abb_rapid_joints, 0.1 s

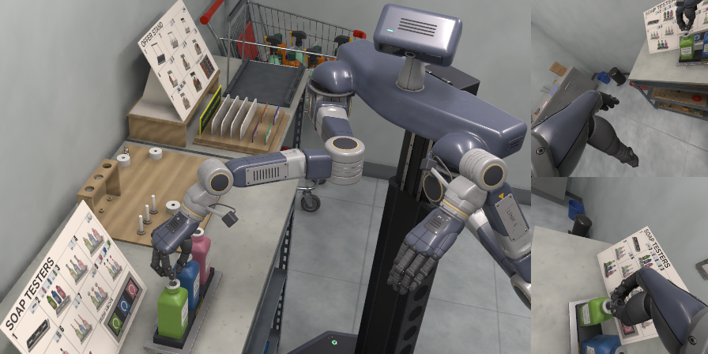R joints -50 94 92 67 -81 -53 -21, 659 -52 220, 2 0 -100, 100 0 2, 8, tips 15 33 124, 24 54 126, 6 59 126, -10 43 57, -21 41 52. L joints 79 81 -30 116 87 -116 26, 349 351 380, 0 0 -100, -100 0 0, 96, tips 15 12 123, 21 -106 124, 4 -106 125, -13 -107 122, -28 -104 102. Torso joints 636. Base. Camera 1238 943 1286, -52 -63 -57, -80 60 6
T_ROB_R: MoveAbsJ [-50.4,94.0,91.9,66.9,-81.3,-53.2,-21.0], vmax, fine, tool0;
T_ROB_R: g_MoveTo 8.1;
T_ROB_R: Set_thumb [14.7,33.1,124.0];
T_ROB_R: Set_index [23.8,53.6,125.7];
T_ROB_R: Set_middle [6.5,58.8,125.6];
T_ROB_R: Set_ring [-9.7,42.6,57.2];
T_ROB_R: Set_little [-21.2,41.0,51.9];
T_ROB_L: MoveAbsJ [79.4,81.3,-30.3,116.1,87.2,-115.6,26.1], vmax, fine, tool0;
T_ROB_L: g_MoveTo 96.0;
T_ROB_L: Set_thumb [15.0,12.0,123.1];
T_ROB_L: Set_index [21.1,-105.6,124.2];
T_ROB_L: Set_middle [4.0,-106.2,125.3];
T_ROB_L: Set_ring [-12.6,-106.9,121.5];
T_ROB_L: Set_little [-28.2,-104.4,102.2];
Set_torso [636.0];
Set_base [0.0,0.0,0.0];

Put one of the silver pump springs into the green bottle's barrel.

T_ROB_R: MoveAbsJ [-50.5,93.4,92.2,67.0,-80.8,-52.8,-21.2], vmax, fine, tool0;
T_ROB_R: g_MoveTo 0.0;
T_ROB_R: Set_thumb [14.1,39.9,121.9];
T_ROB_R: Set_index [23.5,52.5,125.4];
T_ROB_R: Set_middle [6.0,52.8,122.8];
T_ROB_R: Set_ring [-9.8,42.8,57.0];
T_ROB_R: Set_little [-20.8,41.0,51.7];
Set_base [0.1,0.0,0.0];
